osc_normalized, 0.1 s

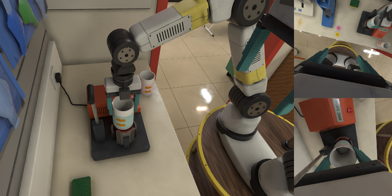R 592 -201 202, 0 0 -100, -100 0 0, 80. L 354 31 511, 0 0 -100, 0 -100 0, 110. Camera 654 228 739, -22 -64 -73, -97 24 9

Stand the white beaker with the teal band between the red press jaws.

[0.000, -0.001, -0.096, 0.000, 0.000, 0.000, -0.36, 0.000, 0.000, 0.000, 0.000, 0.000, 0.000, -1.00]
